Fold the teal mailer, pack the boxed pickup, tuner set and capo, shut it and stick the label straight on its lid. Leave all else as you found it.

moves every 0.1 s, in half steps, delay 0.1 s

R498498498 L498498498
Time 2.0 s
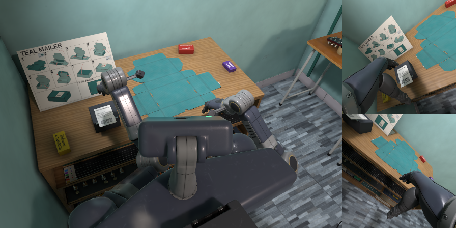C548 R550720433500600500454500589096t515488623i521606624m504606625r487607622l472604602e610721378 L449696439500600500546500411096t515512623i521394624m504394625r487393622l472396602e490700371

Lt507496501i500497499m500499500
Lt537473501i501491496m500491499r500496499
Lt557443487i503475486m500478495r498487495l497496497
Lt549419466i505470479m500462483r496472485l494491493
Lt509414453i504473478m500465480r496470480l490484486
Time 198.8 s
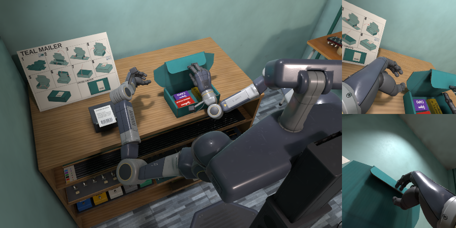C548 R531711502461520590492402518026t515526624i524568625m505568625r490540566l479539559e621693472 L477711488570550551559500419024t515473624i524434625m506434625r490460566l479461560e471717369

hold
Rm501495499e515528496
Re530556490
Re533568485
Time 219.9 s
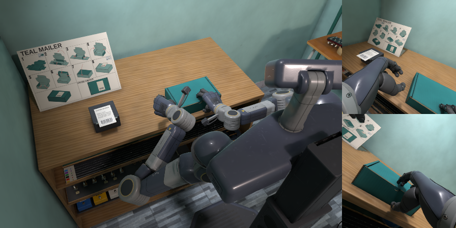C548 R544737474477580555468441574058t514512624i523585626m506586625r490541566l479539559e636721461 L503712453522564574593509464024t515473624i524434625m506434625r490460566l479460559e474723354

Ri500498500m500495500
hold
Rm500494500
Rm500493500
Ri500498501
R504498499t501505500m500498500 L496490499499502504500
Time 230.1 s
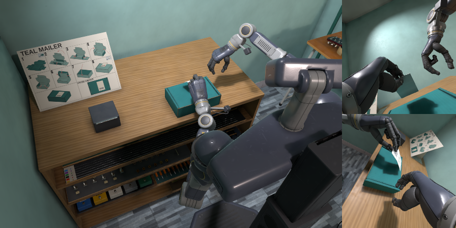C548 R566719514500600500401500486033t515523624i524571625m506571625r490540566l479539559e647687472 L537711486488536592514593466000t515459623i523449624m505450625r490457556l478458551e526754363

L502510498502500498500
L505522497504498499500
L507528497506498501500
R495498495500498500500 L505528497506498501500
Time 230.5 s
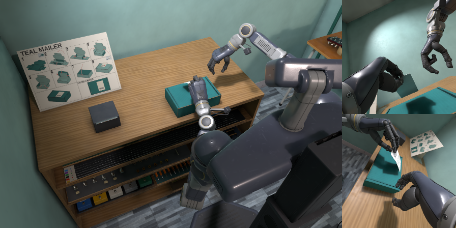C548 R566719514500600500401500486033t515523624i524571625m506571625r490540566l479539559e647687472 L538713486487535593515593467000t515459623i523449624m505450625r490457556l478458551e527754362

R457504488500488500500 L503528494
R416510480500474500500e417488514 L501526492502498500500t500480491
R393514474500468498500 L499528490504500501500
R391514472502470498500 L502526486506500503500
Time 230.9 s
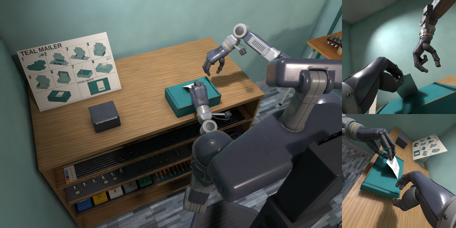C548 R557720511500600500403500476033t515523624i524571625m506571625r490540566l479539559e639686473 L539720485486532594515594470000t515459623i523449624m505450625r490457556l478458551e530755358

R400526467502480498500 L504528484508500503500
R412538463502490500500 L504530484508500503500
R438540469 L506530489508500503500
R464534481e475510494 L505526491508500503500
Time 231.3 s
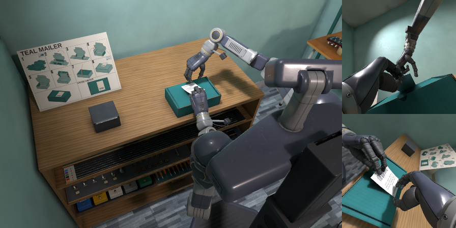C548 R535726505501600500408501460033t515523624i524571625m506571625r490540566l479539559e617687472 L539726482485527595513596475000t515459623i523449624m505450625r490457556l478458551e533755353

R485528492 L505516495506500503500
R496522497 L503506496
R502518498 L500500498
hold
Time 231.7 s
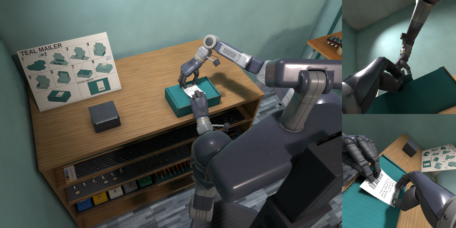C548 R530731502500600501408501460032t515523624i524570625m506570625r490540566l479539559e614688471 L540730481485523596511597478000t514459623i523449624m505450625r490457556l478458551e535755351

Ri500501501
Lt499480491
Ri500502501
Rm500502501
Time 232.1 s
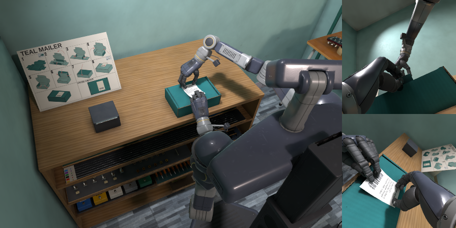C548 R530731502500600501408501460032t515522624i524569625m506570625r490540566l479539559e613688471 L540730481485523596511597478000t514459623i523449624m505450625r490457556l478458551e535755351

Lt499484493i498510495m501510494
Ri500503501 Lt500494498i499504498m500504498
L500498500t500501500i500499500m499499500
Rm500503501 L500496500t500502500i500498500m498498500
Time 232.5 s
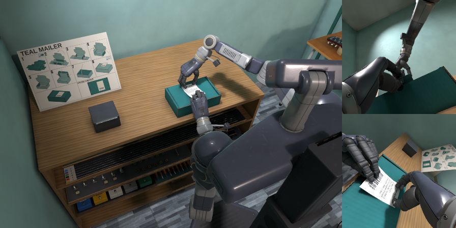C548 R530731502500600501408500460032t515522624i524569625m506570625r490540566l479539559e614688471 L540730481485523596511597478000t514459623i523449624m507450625r490457556l478458551e535755351

Ri500504501 L500492500t500503500i500497500m499497500
L498492502t500504500i500496500m499496500
Rt500501501 L498492502t501509501i500490501m500489501r500502503l500501501
L498492502t501511501r500502506l501502505
